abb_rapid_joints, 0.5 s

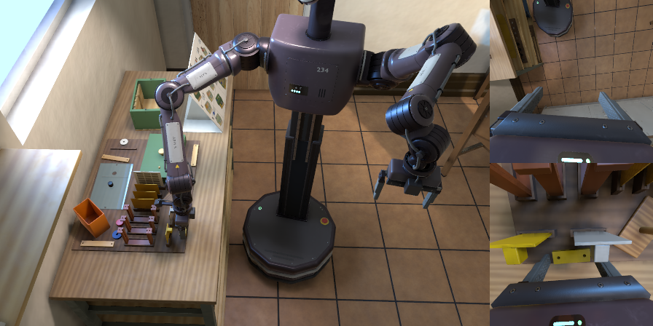R joints 74 49 -121 73 -46 -4 13, 469 -385 884, 2 -8 -100, -97 -26 0, 84. L joints 146 23 -146 74 -84 54 118, 544 286 1406, 0 0 -100, 0 100 0, 110. Torso joints 939. Base. Camera 1205 45 2266, -61 -15 -77, -24 97 -1
T_ROB_R: MoveAbsJ [73.6,48.5,-121.3,73.0,-46.1,-3.9,13.2], vmax, fine, tool0;
T_ROB_R: g_MoveTo 83.6;
T_ROB_L: MoveAbsJ [146.0,23.0,-146.2,74.0,-83.6,54.2,117.9], vmax, fine, tool0;
T_ROB_L: g_MoveTo 110.0;
Set_torso [938.6];
Set_base [0.0,0.0,0.0];

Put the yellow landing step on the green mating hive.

T_ROB_R: MoveAbsJ [73.5,48.6,-121.3,73.0,-46.1,-3.9,13.2], vmax, fine, tool0;
T_ROB_R: g_MoveTo 62.6;
Set_base [0.0,-0.2,0.0];
